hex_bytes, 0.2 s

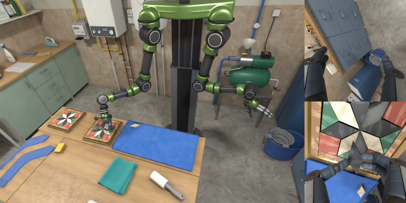R -419 975 869, 1 100 0, -15 1 99, 23, tips 0 -20 129, 12 20 131, -12 20 131. L 687 921 849, 59 71 -38, -39 66 64, 126, tips 0 75 145, 12 -74 147, -12 -74 147. Base. Camera 1874, -6 65 76, 100 9 0

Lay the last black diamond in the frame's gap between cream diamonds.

85884F8307F8817842EF7800800800800800800800800800800800800800800800000800800800800800800800800800800800800
